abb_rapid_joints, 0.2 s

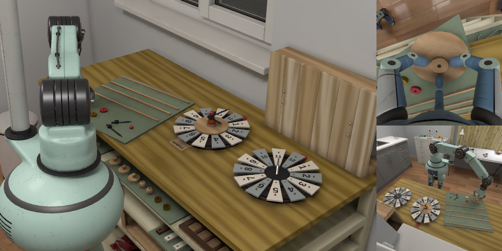R joints -65 75 47 -5 57 24, 278 619 22, 0 0 -100, 73 68 0, 45, tips 0 -31 133, 26 15 133, -26 15 133. Torso joints 318. Base. Camera -432 -1060 974, 52 68 -51, 79 -61 0
MoveAbsJ [-64.6,75.1,46.7,-4.7,56.6,24.2], vmax, fine, tool0;
g_MoveTo 44.9;
Set_thumb [0.0,-30.7,132.5];
Set_index [26.2,15.0,132.9];
Set_middle [-26.3,15.3,132.6];
Set_torso [317.7];
Set_base [0.0,0.0,0.0];

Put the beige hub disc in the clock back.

MoveAbsJ [-64.6,75.9,46.2,-4.8,56.2,24.1], vmax, fine, tool0;
Set_thumb [0.0,-30.9,132.4];
Set_index [26.5,15.0,133.0];
Set_middle [-26.6,15.4,132.7];
Set_base [0.0,0.1,0.0];
